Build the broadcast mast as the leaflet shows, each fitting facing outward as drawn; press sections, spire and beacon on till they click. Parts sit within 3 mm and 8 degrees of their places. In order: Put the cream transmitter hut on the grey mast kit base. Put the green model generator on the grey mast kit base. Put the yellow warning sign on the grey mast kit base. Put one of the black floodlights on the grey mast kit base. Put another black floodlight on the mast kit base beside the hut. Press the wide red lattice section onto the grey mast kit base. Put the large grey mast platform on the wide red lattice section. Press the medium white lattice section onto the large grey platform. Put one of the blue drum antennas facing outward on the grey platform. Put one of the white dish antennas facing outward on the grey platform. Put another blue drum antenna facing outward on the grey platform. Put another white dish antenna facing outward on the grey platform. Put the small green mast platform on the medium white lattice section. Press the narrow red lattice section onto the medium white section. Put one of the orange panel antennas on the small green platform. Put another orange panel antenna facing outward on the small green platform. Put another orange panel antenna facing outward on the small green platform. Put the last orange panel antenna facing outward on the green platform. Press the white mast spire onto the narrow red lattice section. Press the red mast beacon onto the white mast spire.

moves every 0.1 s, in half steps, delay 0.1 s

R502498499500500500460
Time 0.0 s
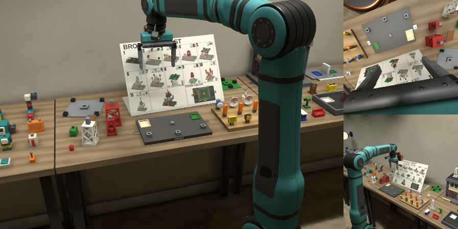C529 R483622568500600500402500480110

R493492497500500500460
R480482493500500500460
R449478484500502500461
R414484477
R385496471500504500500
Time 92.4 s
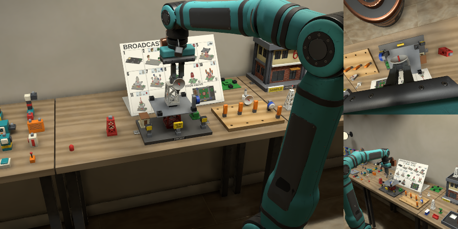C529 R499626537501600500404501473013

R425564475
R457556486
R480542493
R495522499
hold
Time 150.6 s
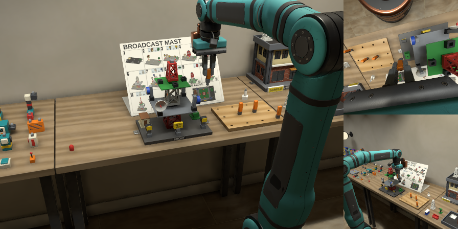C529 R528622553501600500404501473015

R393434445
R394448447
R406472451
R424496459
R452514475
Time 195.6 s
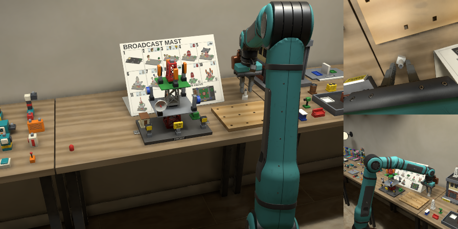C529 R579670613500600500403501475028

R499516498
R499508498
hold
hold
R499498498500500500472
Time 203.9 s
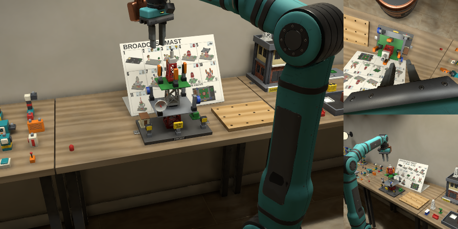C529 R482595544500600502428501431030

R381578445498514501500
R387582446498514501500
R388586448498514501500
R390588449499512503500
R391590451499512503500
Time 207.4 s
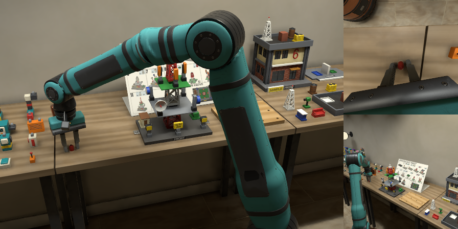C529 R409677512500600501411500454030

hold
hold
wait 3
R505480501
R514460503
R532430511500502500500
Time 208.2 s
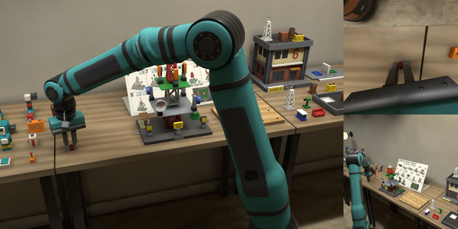C529 R409676512500600500411501454015

R553410519500504500500
R572396531500506500500
R584394536500506500500
R591396539500506500500
R595398539500506500500
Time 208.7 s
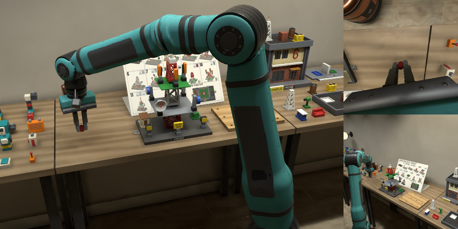C529 R421657518500600500410500457015

R596398540500508500500
R596400540502508499500
R599402541502508499500
R600406543501508497500
R602406542499508498500
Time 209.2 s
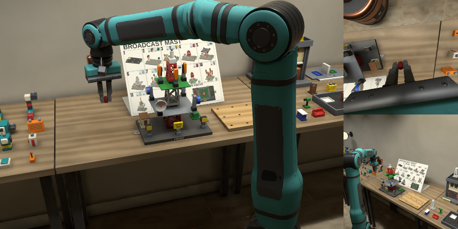C529 R442634527499600500408500462015

R602406542500508500500
R603408544500506500500
R605408544502506499500
R604412545501508497500
R605414544502508499500
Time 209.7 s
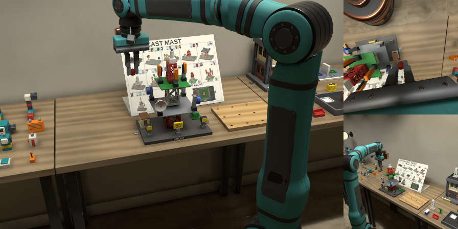C529 R466613537499600500405499467015

R607418546500506500500
R605424544500504500500
R596442540
R580462534501502497500
R555486523
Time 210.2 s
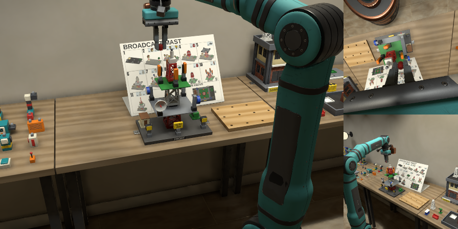C529 R489596547499600500404499472015

R532504514
R514510503
R504506500
hold
hold
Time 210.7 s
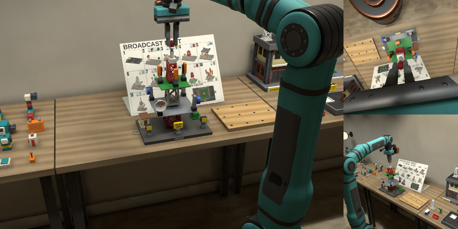C529 R497595551500600500404500472015

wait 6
R502498499
R502502499
R502506499502500499500
R503510498
R503510498
R503510498
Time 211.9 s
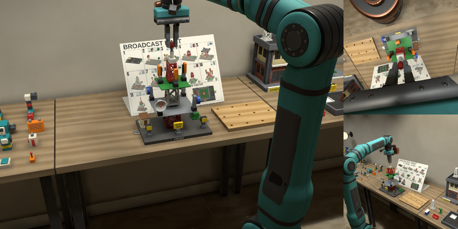C529 R497597551501600501404501472015

R502508499
hold
hold
hold
R501504497
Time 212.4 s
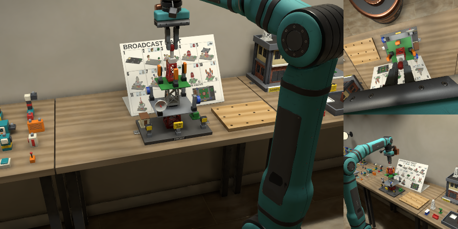C529 R497599551501600501404501472015

R501510497
R501512497
R502514499
R502516499
hold
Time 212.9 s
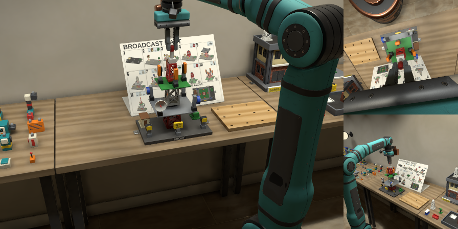C529 R497599551500600501404501472015

R500518500
hold
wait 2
R502506499
R503496498500500500500
R503494498
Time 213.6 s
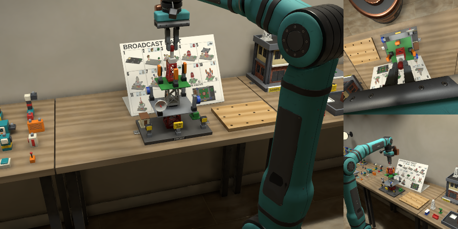C529 R497599551500600501404501472015

R502494496503500501513
hold
hold
R502496499
hold
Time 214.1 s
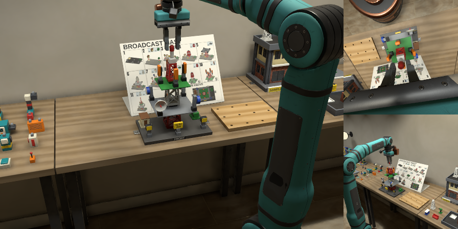C529 R497599551500600502404501472028

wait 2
R502484499
R503466498
R510438501
R520418502497500499500
R532404507
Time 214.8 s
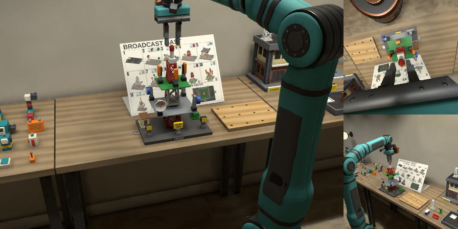C529 R497593551500600502404501472028

R537402508497500499540
R537412508498500501540
R532428507498500501530
R524452505
R515470502
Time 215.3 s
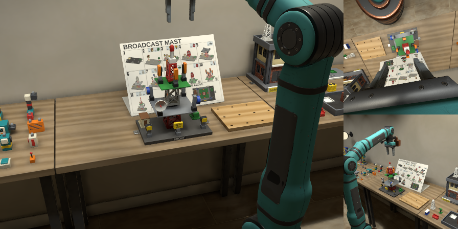C529 R505573553500600500404500472069

R509486499
hold
hold
hold
hold
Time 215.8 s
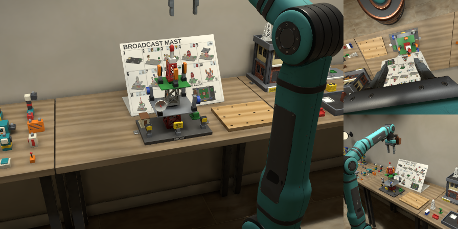C529 R507570553500600500404500472070

hold
hold
hold
hold
hold
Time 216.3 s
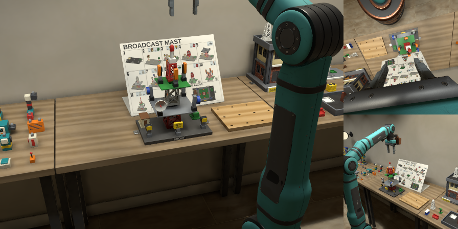C529 R507570553500600500404500472070

hold
hold
hold
hold
hold
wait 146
done
